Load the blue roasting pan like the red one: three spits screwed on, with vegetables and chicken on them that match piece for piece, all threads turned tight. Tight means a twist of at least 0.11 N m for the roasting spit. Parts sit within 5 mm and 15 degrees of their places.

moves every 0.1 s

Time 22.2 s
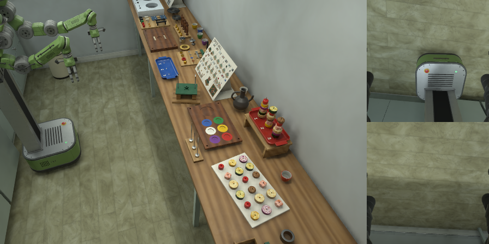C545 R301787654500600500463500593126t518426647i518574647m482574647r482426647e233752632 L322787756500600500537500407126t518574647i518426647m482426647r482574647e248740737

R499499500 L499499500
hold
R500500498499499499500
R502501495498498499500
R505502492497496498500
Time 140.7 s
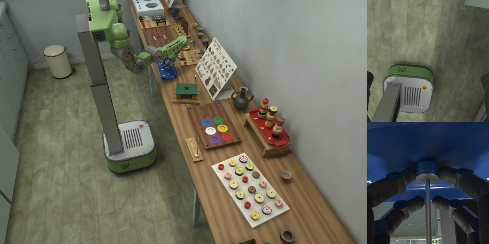C545 R461813717443582492514500401021t518482646i518518646m482512644r482488644e446753665 L342800847500600500593500537126t518574647i518426647m482426647r482574647e361751773

Rt500512496i500485495m500492497r500508497
Rm500495499
hold
Ri500484494
hold
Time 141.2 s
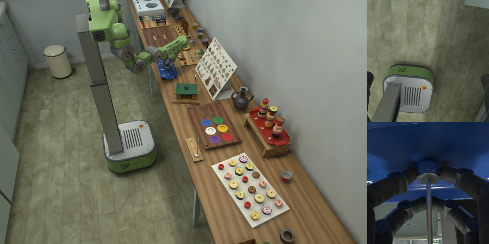C545 R461813717443582492513500401020t518483646i518518646m482506642r482494642e446753665 L342800847500600500593500537126t518574647i518426647m482426647r482574647e361751773

R500499499500507500500
R500499499500519500500
R500499500500534500500
R500499500500547500500
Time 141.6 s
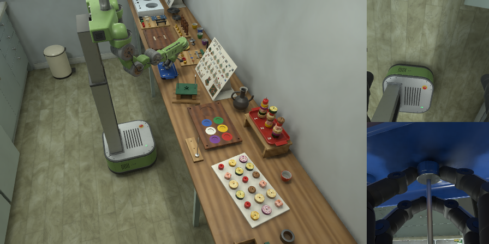C545 R461813718443582503494499400020t518483646i518519646m482506642r482494642e443757658 L342801847500600500593500537126t518574647i518426647m482426647r482574647e361751773

R500499500501553500500
R500499500500555500500
R501499500500556500500
R501499500500556500500
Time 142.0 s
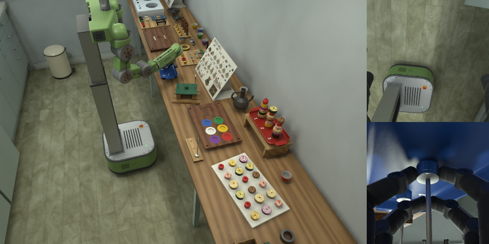C545 R462813720462582543424499434019t518483646i518518646m482506642r482494642e427769639 L342800847500600500593500537126t518574647i518426647m482426647r482574647e361751773

R501499499500556500500
R501500499500556500500
R501500498500556500500
R501499498500556499500e481503485
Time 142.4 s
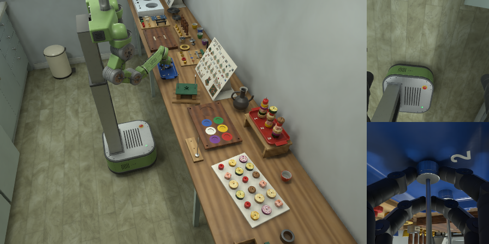C545 R465813720513582555403499523020t518483646i518518646m482506643r482494642e411773625 L342800847500600500593500537126t518574647i518426647m482426647r482574647e361751773

R501499498500555499500e492503495 Le500496500
R501499497500554500500
R500500497500554500500
R500500497499555500500
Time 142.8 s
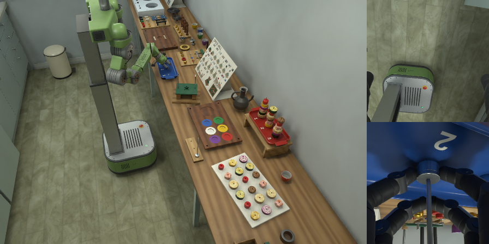C545 R467813719549582529450500587019t518483646i518518646m482506643r482494642e409773629 L342800847500600500593500537126t518574647i518426647m482426647r482574647e361750773

R500499497500556500500
R499499497500557500500
R499499497500550500500
R499499497500538500500
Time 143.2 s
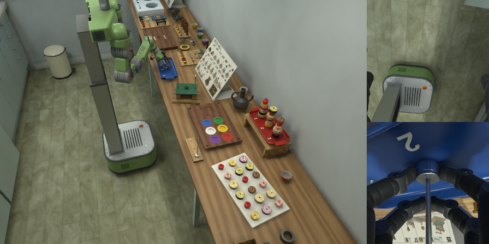C545 R467813717555582484528500596019t518483646i518518646m482506643r482494642e414765652 L342801847500600500593500537126t518574647i518426647m482426647r482574647e361750773

R499498498500525500500t500505498i500492497m500498499r500502499
R499498498501511500500t500501500i500500501m500499500r500501500
R499499498501503500500t500499500i500501500m500501500r500499500
Rt500499500i500502500m500502500r500498500
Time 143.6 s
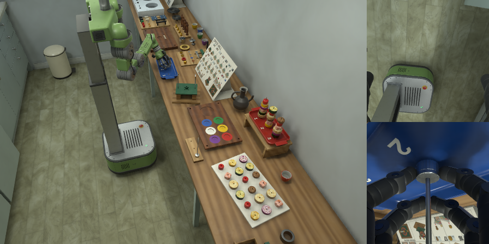C545 R467812716550582472549500587022t518481647i518519647m482507643r482493643e416761658 L342800847500600500593500537126t518574647i518426647m482426647r482574647e361750773

Rt500498500i500502500m500502500r500498500
R500500499t500498500i500502500m500503500r500497500
Rt500497500i500504500m500510502r500491502
Ri500503500m500512503r500489503
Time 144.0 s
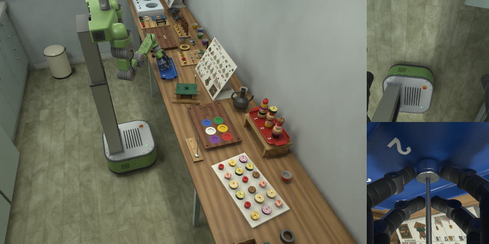C545 R467813716550582472549500587028t518479647i518522647m482511643r482488643e416761659 L342800847500600500593500537126t518574647i518426647m482426647r482574647e361750773

Rt500498500i500501500m500511503r500490503
Rm500507502r500493502
R499499499500494500500m500504501
R500499500500483500500r500497501
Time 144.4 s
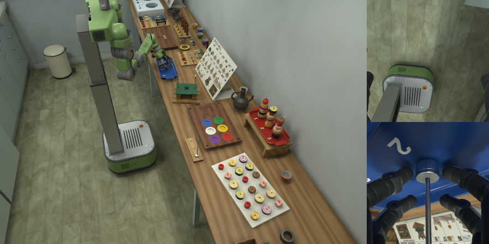C545 R467813716551582473548500588031t518477647i518524647m482522646r482479646e415761657 L342800847500600500593500537126t518574647i518426647m482426647r482574647e361750773

R500500500500468501500
R499500500500454501500
R499500500501447500500
R500499500501444499500
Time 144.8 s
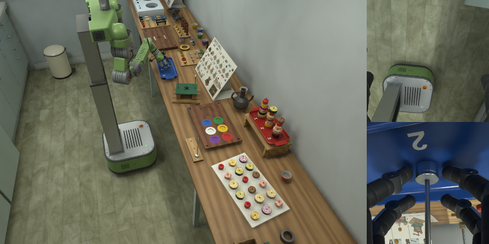C545 R467813718556583508486499599031t518477647i518523647m482523646r482477647e411769639 L342800847500600500593500537126t518574647i518426647m482426647r482574647e361750773

R499499501500444499500
R498499502500445499500
R499500502500445499500
R499500501500445499500
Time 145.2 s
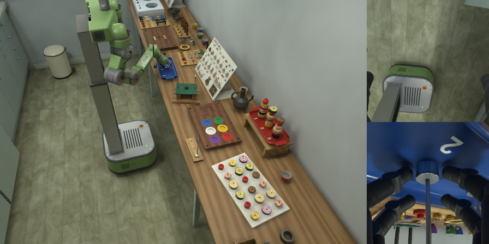C545 R466813720532582547418500557031t518477647i518523647m482523646r482477647e408773624 L341800847500600500593500537126t518574647i518426647m482426647r482574647e361750773

R498499500500444500500
R497499499500443500500
R498499499501443500500
R498500499500444500500
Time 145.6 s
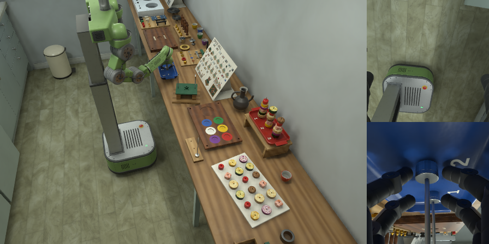C545 R464813720487582556403500477031t518477647i518523647m482523646r482477647e418772631 L341800847500600500593500537126t518574647i518426647m482426647r482574647e361750773

R498499498500444500500
R498499498500443500500
R498499497500444500500
R498498497500444500500
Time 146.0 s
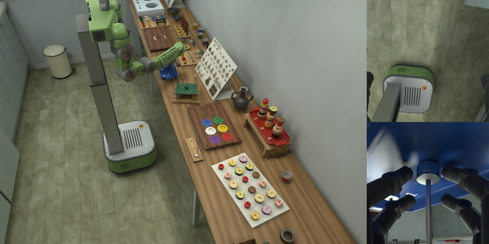C545 R462813719449582527452500412031t518477647i518523647m482523646r482477647e437763649 L342800847500600500593500537126t518574647i518426647m482426647r482574647e361750773

R499498497500449500500
R500498497500460499500
R500498498500475499500t500505500i500495500m500495500r500505500
R499498498500489499500t500511500i500489500m500490500r500511500e503496511
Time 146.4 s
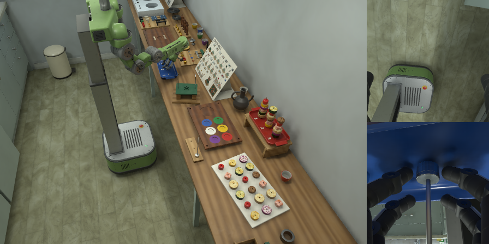C545 R462813717442581494511500401029t518478647i518522647m482522646r482477647e446752664 L342801847500600500593500537126t518574647i518426647m482426647r482574647e361750773

Rt500503499i500495499m500495499r500505499
Rt500505497i500490496m500492496r500509496
Rt500509495i500485493m500488494r500512494
Rt500511496r500511495
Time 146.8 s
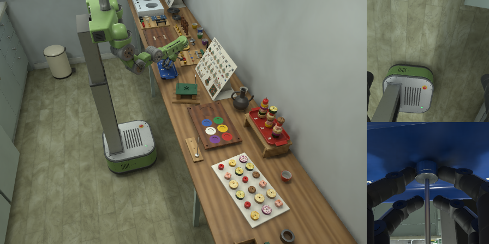C545 R462813717443582492513500401021t519481646i518518646m482511643r482489643e446753664 L342800847500600500593500537126t518574647i518426647m482426647r482574647e361750773

Rt500512496i500485494m500492497r500508497
Rm500496499
hold
hold
R499499500500511500500
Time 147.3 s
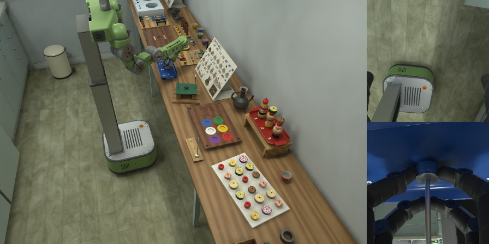C545 R462813717443582493513500401020t519482646i518518646m482507642r482494642e446753664 L342800847500600500593500537126t518574647i518426647m482426647r482574647e361750773

R499499500500525500500t500507498i500490497m500501501r500499501
R500499500500539500500t500505499i500491498m500504502r500497502
R500499500500549500500i500490497m500502501r500498501
R500499500500554500500t500506498i500489496r500500499
